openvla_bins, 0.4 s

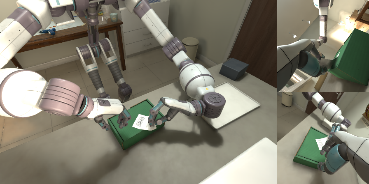R -97 127 595, 4 73 69, 91 -31 27, 30, tips 21 33 153, 30 84 155, 6 83 154. L 63 126 639, -70 70 12, 71 67 22, 0, tips 22 -50 153, 30 -64 155, 6 -63 154. Base. Camera 1420, -5 -72 -69

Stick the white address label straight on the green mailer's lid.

137 115 174 129 126 127 64 128 128 128 128 128 128 128 128 128 128 128 128 128 128 128 0 128 128 128 128 128 128 128 128 128 128 128 128
